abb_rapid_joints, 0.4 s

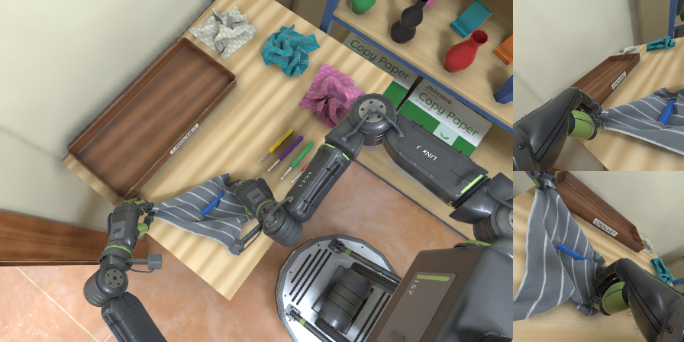R joints 77 16 -97 104 38 -96 110, 478 -18 16, 4 -1 -100, 94 -34 4, 16, tips 15 32 124, 21 62 125, 4 63 125, -13 63 121, -27 65 110. L joints 63 32 -53 59 97 -54 -27, 649 152 70, 0 -40 -92, -77 59 -26, 0, tips 16 -44 122, 21 -57 125, 4 -54 124, -12 -52 122, -27 -54 109. Torso joints 382. Base. Camera 375 97 933, 14 -21 -97, -81 -59 1
T_ROB_R: MoveAbsJ [77.2,15.6,-97.0,103.5,38.4,-96.4,110.0], vmax, fine, tool0;
T_ROB_R: g_MoveTo 15.9;
T_ROB_R: Set_thumb [15.4,31.6,124.2];
T_ROB_R: Set_index [21.1,62.2,125.3];
T_ROB_R: Set_middle [4.0,62.9,124.8];
T_ROB_R: Set_ring [-12.7,62.8,121.3];
T_ROB_R: Set_little [-27.0,65.1,109.5];
T_ROB_L: MoveAbsJ [62.6,31.8,-52.5,58.6,97.3,-54.0,-27.4], vmax, fine, tool0;
T_ROB_L: g_MoveTo 0.0;
T_ROB_L: Set_thumb [15.7,-43.7,122.2];
T_ROB_L: Set_index [21.1,-56.7,125.2];
T_ROB_L: Set_middle [4.2,-54.1,123.9];
T_ROB_L: Set_ring [-12.5,-51.7,121.7];
T_ROB_L: Set_little [-27.4,-53.5,109.5];
Set_torso [381.6];
Set_base [0.0,0.0,0.0];

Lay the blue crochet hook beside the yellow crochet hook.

T_ROB_R: MoveAbsJ [79.0,15.5,-94.9,104.0,40.5,-98.1,108.4], vmax, fine, tool0;
T_ROB_R: g_MoveTo 21.5;
T_ROB_R: Set_thumb [14.2,27.8,124.5];
T_ROB_R: Set_index [21.1,64.2,125.2];
T_ROB_R: Set_middle [4.0,63.9,125.8];
T_ROB_R: Set_ring [-12.7,63.8,121.3];
T_ROB_R: Set_little [-27.0,66.1,109.5];
T_ROB_L: Set_thumb [16.6,-51.3,119.3];
T_ROB_L: Set_index [20.2,-50.6,122.6];
T_ROB_L: Set_middle [4.3,-53.0,123.4];
T_ROB_L: Set_ring [-12.5,-52.5,121.8];
Set_base [0.0,-0.1,0.0];
